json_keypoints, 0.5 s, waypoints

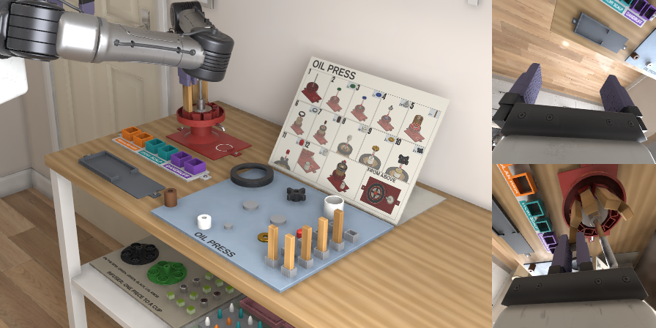R 598 -220 186, 0 0 -100, 94 -34 0, 11. L 378 -30 387, 0 0 -100, -12 -99 0, 94. Base. Camera -989 -1202 837, 80 41 -44, 46 -89 1
{"right": {"points": [598.2, -220.5, 305.8, 583.6, -214.8, 185.8, 612.6, -225.2, 185.7]}, "left": {"points": [378.1, -30.8, 507.3, 371.5, -86.9, 387.1, 385.2, 26.3, 387.5]}, "base": [0.0, 0.0, 0.000]}

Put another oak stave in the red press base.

{"right": {"points": [598.2, -220.3, 294.0, 588.7, -216.5, 174.0, 607.6, -223.2, 174.0]}, "left": {"points": [378.1, -30.7, 507.3, 371.6, -86.8, 387.1, 385.2, 26.3, 387.6]}, "base": [0.1, 0.2, 0.000]}
